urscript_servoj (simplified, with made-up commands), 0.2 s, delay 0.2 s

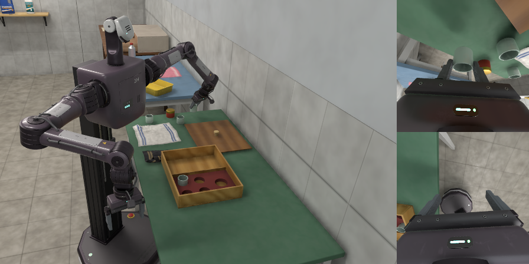R joints 100 79 -109 102 -80 0 -36, 417 -420 159, 0 0 -100, -50 -86 0, 110. L joints -29 105 -42 68 -55 21 -120, 74 744 94, -52 13 -85, -24 -97 0, 48. Torso joints 783. Base. Camera 1032 -1114 1027, -39 79 -48, 89 46 5
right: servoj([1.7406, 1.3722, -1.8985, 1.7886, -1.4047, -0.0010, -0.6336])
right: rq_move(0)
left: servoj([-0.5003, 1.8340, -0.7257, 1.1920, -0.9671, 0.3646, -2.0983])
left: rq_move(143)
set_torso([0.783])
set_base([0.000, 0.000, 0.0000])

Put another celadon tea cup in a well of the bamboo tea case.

left: servoj([-0.4067, 1.9120, -0.7705, 1.2274, -1.0953, 0.5230, -1.9351])
left: rq_move(165)
set_base([0.000, 0.000, 0.0006])
